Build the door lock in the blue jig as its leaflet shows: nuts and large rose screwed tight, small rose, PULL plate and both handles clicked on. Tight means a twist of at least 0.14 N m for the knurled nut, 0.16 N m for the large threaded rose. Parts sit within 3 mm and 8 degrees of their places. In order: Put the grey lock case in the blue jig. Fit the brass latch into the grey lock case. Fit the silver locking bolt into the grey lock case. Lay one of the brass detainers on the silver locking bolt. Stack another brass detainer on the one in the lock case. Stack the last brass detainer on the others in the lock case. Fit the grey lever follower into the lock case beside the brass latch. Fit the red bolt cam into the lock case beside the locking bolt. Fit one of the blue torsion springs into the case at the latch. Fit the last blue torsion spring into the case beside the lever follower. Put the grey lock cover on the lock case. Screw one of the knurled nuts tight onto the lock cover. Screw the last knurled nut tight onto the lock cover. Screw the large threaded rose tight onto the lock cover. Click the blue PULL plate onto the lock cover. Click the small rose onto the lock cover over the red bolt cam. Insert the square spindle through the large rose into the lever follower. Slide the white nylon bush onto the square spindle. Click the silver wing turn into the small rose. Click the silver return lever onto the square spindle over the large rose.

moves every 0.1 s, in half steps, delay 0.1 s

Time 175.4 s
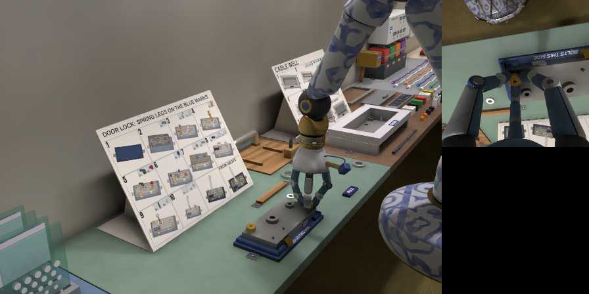C521 R548636513499600499400499503016t500484646i513508646m486508646e581505485

R504502498498606496500
R504502498499606498500
R503500496499604498500
R503500496499606498500t500511494m512490493
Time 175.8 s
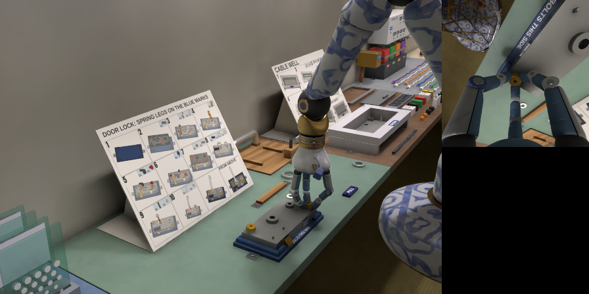C521 R548636513500600498432501573016t500484646i513508646m487508646e579506480

R503502496499606498500e481512465
R503500496499608498500
R503500496499608498500
R501500497497606499500
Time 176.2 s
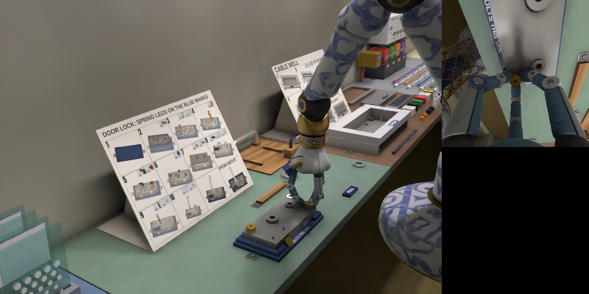C521 R548636513500600498505502600015t500484646i514508646m488508646e575509472

R500500496497606499500e483518464
R500500496499606498500
R500500496499606498500
R499500498499608498500
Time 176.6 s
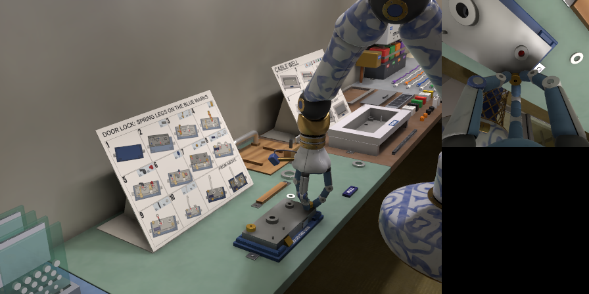C521 R548636513500600498568502573016t500484646i515508646m488508646e571513465

R499500498499606498500t500510495i488492494m509489493
R499500498500606500500e481528460
R499500498500598500500
R499500498499562498500
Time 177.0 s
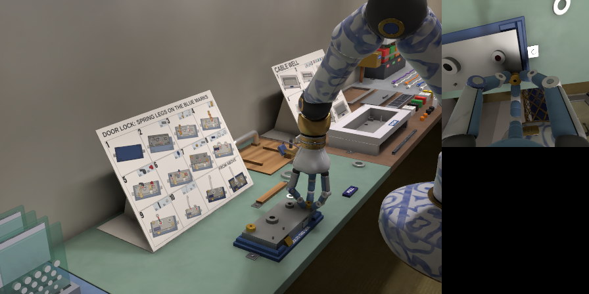C521 R548636513499600498600501499016t500483646i514508646m488507646e568519457

hold
R500500500500502500500
Rt500508497i493495497m505492497
Rt500506497i495496497m504494497
R499500498502500499500t500502499i498499499m501498499
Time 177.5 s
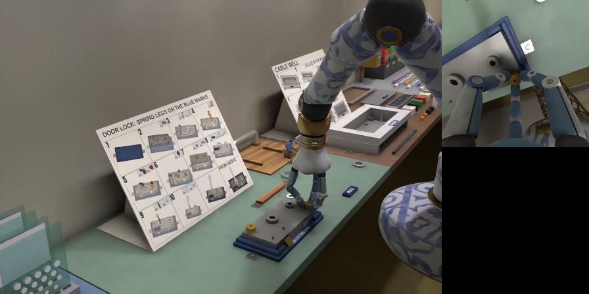C521 R548636513500600498600500496016t500483646i514507646m487507646e567519456

R499500498504492500500t500500499i501500500m500500499
R499500498504456500500t500499500i501500500m499501500
R500500500502416499500t500498500i501500500m499501500
R500500500500398500500t500498500i502500500m498501500
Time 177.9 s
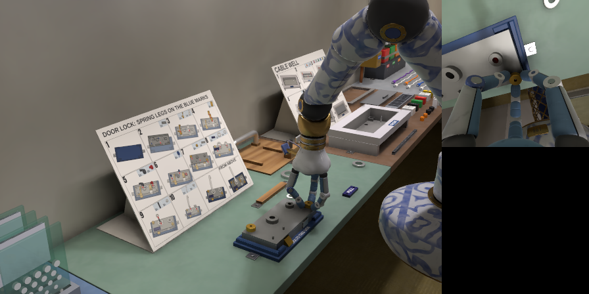C521 R548636513500600500593500537021t500480646i517510647m486509646e569517458

R500500500500394500500t500496500i503501499m496502500e516476534
R500500500500396500500t500498500i503501499
R500500500499394498500m497502500
R501498502499394498500i502501500m497501500
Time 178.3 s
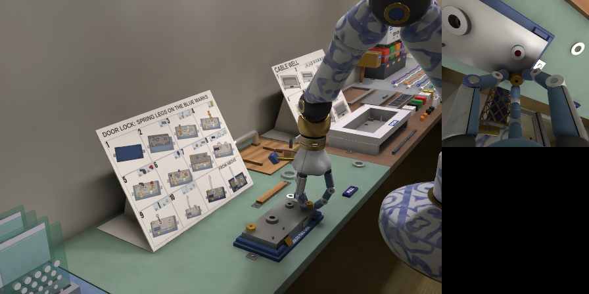C521 R548636513500600500538500592027t500478646i520510646m483510646e573512466

R501498502500396500500m498501500
R500500500500396500500t500499500m498501500
R500500500500396500500e513488529
R500500500500394500500
